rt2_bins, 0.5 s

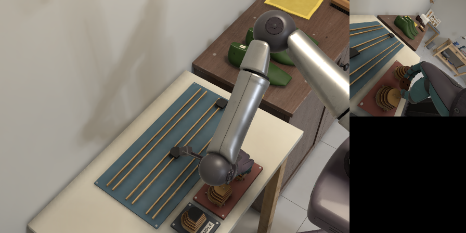R 376 123 89, 1 -3 -100, 9 -100 3, 31, tips 15 24 124, 24 70 126, 6 69 125, -10 42 56, -22 41 51. Base. Camera 29 710 1211, 42 -46 -78, -79 -61 -6

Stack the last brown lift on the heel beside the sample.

0 129 151 124 129 126 126 212 128 128 128 128 128 128 128 128 128 128 128 128 128 128 128 128 128 128
